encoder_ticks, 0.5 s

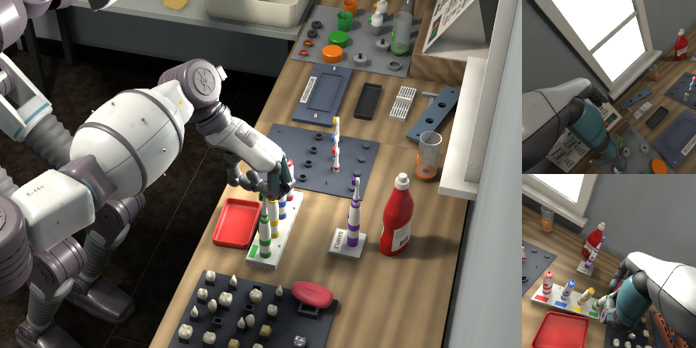R joints 120 37 -90 129 48 -88 86, 629 4 152, 0 -1 -100, 99 12 0, 11, tips 24 36 133, 26 81 135, 9 54 91. L joints 20 66 56 113 77 -97 3, 512 653 318, 0 0 -100, -100 0 0, 119, tips 21 13 152, 30 -130 154, 6 -130 154. Torso joints 290. Camera 1278 -934 1269, -41 60 -68, 83 55 -2
3419,2473,1027,3520,2596,1052,3021,11,24,36,133,26,81,135,9,54,91,2279,2794,2684,3338,2923,949,2079,119,21,13,152,30,-130,154,6,-130,154,290

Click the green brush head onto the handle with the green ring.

3402,2475,1020,3511,2588,1065,3018,11,24,36,133,26,81,135,9,55,95,2279,2797,2680,3335,2923,952,2080,119,21,13,152,30,-130,154,6,-130,154,290
